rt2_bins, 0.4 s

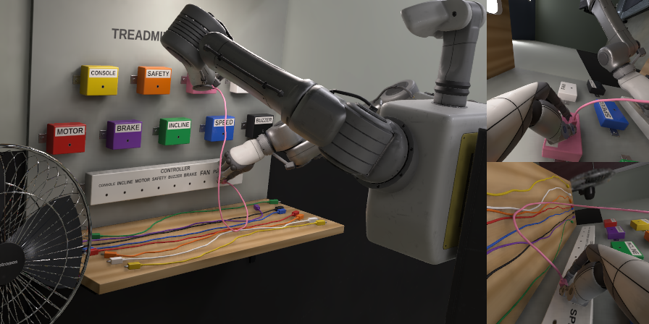R 816 -145 106, 70 4 -71, -5 100 0, 0, tips 17 39 134, 19 62 135, 7 49 68, -12 46 60. L 814 -59 385, 71 -25 -66, 1 94 -34, 0, tips 17 -39 134, 18 -61 136, 7 -48 67, -11 -47 60. Base. Camera -646 1216 588, 70 -69 -21, -68 -72 10

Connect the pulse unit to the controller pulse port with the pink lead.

0 130 128 128 128 128 128 254 127 128 128 128 128 128 128 128 128 128 128 128 128 128 128 128 128 128 255 128 128 128 128 128 128 128 128 128 128 128 128 128 128 128
